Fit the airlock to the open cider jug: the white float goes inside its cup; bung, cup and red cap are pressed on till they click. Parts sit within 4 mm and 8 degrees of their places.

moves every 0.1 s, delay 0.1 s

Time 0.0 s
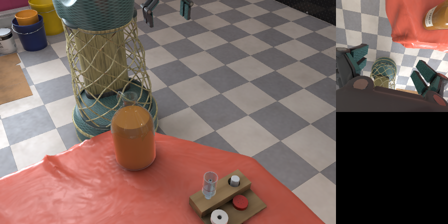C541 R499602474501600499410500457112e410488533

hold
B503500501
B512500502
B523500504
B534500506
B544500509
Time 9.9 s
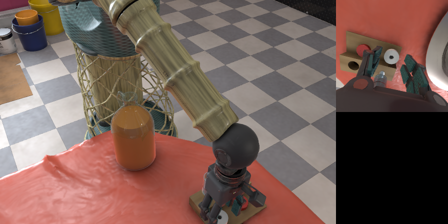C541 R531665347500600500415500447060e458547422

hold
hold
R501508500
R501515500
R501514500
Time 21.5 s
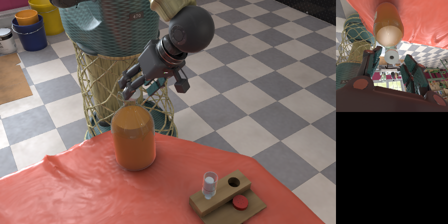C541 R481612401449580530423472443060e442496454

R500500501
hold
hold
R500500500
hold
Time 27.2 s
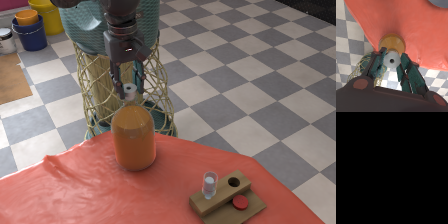C541 R475616405500600500410500456038e407480467

hold
hold
R500505500
R500508500
R500506500
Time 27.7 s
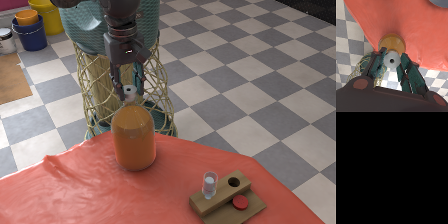C541 R475617405500600500410500456038e407481466

hold
hold
hold
R500500500500500500513
hold
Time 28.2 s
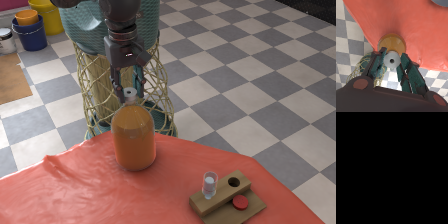C541 R475618405500600500410500456039e407481466

hold
hold
R501495501
R501485501
R500483501500500500471
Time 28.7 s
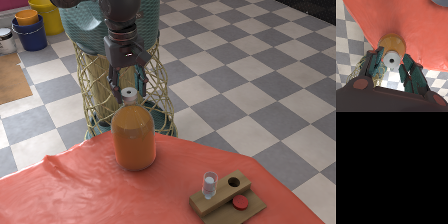C541 R475616405500600500410500456051e407480468

R500490501
hold
R500501499
hold
hold
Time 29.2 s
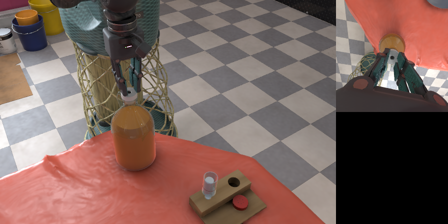C541 R475613405500600500410500456022e406480469

R500503501
R501509500
R501513500
R500513500
R500514500
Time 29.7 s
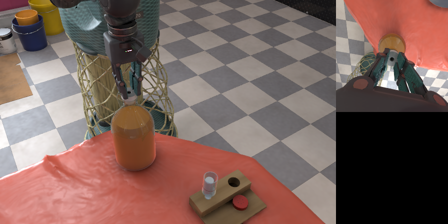C541 R475615405500600500410500456022e407480467

R499519500
R499521500
R499522500
hold
hold
R499510500501500501506e500503495
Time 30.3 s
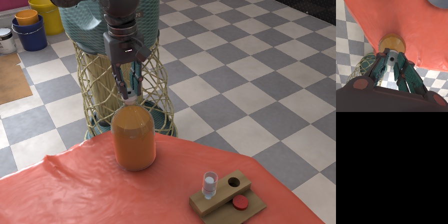C541 R475615405501600499410500456022e407480467

R501499499501500501534
R510490492
R522484483
R534491474500499500500
R540504468500498500500
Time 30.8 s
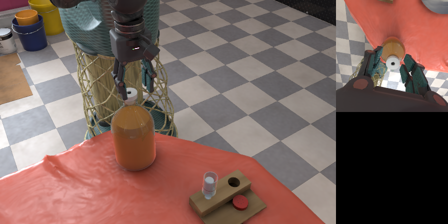C541 R483611398500600500411500455056e412483463

R540515465
R540521467499498499500e533527469
R539525470499498499500e532530469
R538528470499498499500e533532471
R537532470499498499500
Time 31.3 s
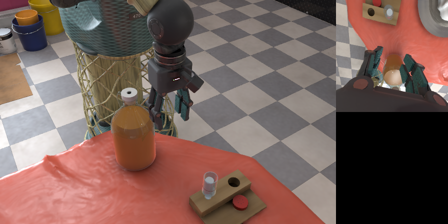C541 R504623380500600500412500452056e431498447

R536533471499498499500
R534534472499498500500
R532534473499497500500
R529532476
R523526481499498499500
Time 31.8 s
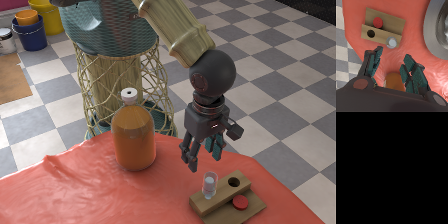C541 R522641365499600500414499449056e448519434

R513515489
hold
hold
hold
R500506500
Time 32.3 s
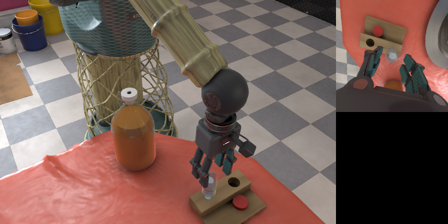C541 R526645362500600500415500447056e451523432

R500513500
R500521500
R500525500
R500523500
R500517500e500510493
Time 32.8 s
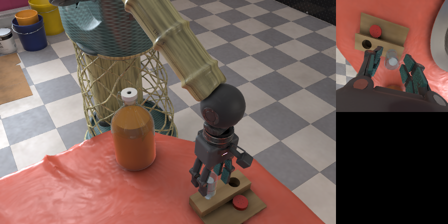C541 R526656362500600500415500447056e454529430

R500509501e498506495
R500504500e499503498
Re500501500
hold
R500499501500500500465
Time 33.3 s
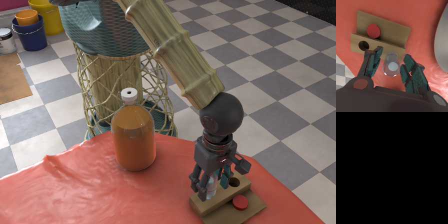C541 R526658362500600499415500448056e453531428

hold
hold
hold
hold
hold
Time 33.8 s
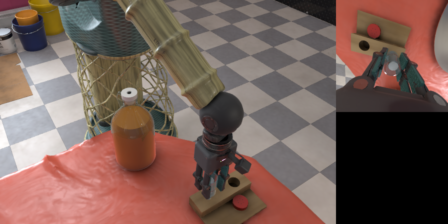C541 R526658362500600500415500448032e453530428

hold
R500500500
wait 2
R500483500
R499465501
R493455507
R485457513
R479459517501500500500
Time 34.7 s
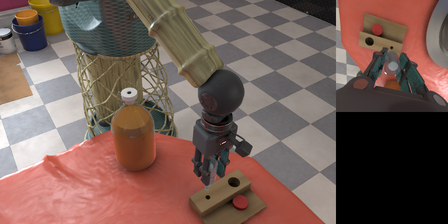C541 R522642365500600499415500447032e448519434

R475460520
R473460522
R472461523
R471462523e467468521
R470463523e466470522
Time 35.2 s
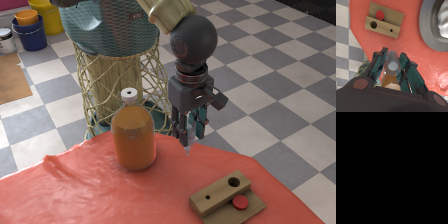C541 R508620377501600499415500447032e432499446

R470463524e466471524
R469464525
R468466526
R467469527
R465473528
